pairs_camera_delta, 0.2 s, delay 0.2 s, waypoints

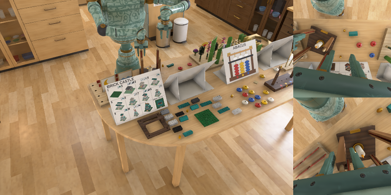R -44 -368 1854, 2 73 68, 100 -5 3, 40. L 147 -503 1797, 2 72 69, 97 -18 16, 40. Base. Camera 1209, -2 -72 -69

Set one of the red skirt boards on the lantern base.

R: position x=-1 y=-43 z=-41 grip=-12 | L: position x=+1 y=+0 z=-1 | base forward=+0 left=-1 turn_left=+0.0
